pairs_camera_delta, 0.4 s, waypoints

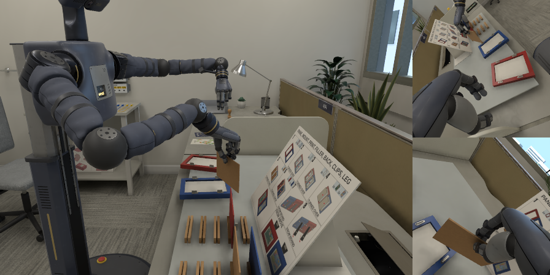R 72 73 994, 10 93 34, 89 -24 39, 0, tips 15 39 124, 23 52 125, 8 52 125, -10 41 58, -22 41 52. L 68 -155 1455, 1 96 29, -5 -29 96, 32, tips 15 -23 124, 24 -70 125, 7 -71 126, -10 -40 66, -21 -39 59. Base. Camera 541, -1 -96 -29

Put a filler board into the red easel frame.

R: position x=-18 y=-28 z=+96 rotation rx=+0.9 ry=-13.1 rz=-4.4 thumb thumb_x=+3 thumb_y=+19 thumb_z=-8 index index_x=-2 index_y=-10 index_z=-4 middle middle_x=-2 middle_y=-9 middle_z=-5 ring ring_x=-1 ring_y=+2 ring_z=-2 little little_x=+0 little_y=+0 little_z=+0 | L: position x=+0 y=+0 z=+0 grip=-1 thumb thumb_x=+0 thumb_y=+0 thumb_z=+0 index index_x=+0 index_y=+1 index_z=+0 middle middle_x=+0 middle_y=+0 middle_z=+0 ring ring_x=+0 ring_y=+0 ring_z=+0 little little_x=+0 little_y=+0 little_z=+0 | base forward=+0 left=+0 turn_left=+0.0
